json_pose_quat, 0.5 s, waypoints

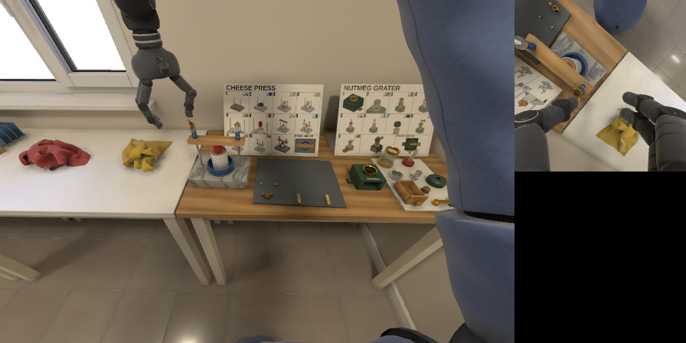R 705 190 1086, 0 0 -100, -47 89 0, 73, tips 0 -48 176, 15 47 178, -15 47 178. Base. Head -6 42. Camera 139 -10 1349, 73 -8 -68, -11 -99 0
{"arm": {"position": [0.705, 0.190, 1.086], "rotation": [0.001, -0.240, 0.971, -0.002], "gripper": 0.073, "thumb": [0.000, -0.048, 0.176], "index": [0.015, 0.047, 0.178], "middle": [-0.015, 0.047, 0.178]}, "base": [0.000, 0.000, 0.000], "head": [-0.106, 0.738]}

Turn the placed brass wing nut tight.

{"arm": {"position": [0.697, 0.210, 1.076], "rotation": [-0.001, -0.228, 0.974, -0.001], "gripper": 0.072, "middle": [-0.015, 0.046, 0.178]}}
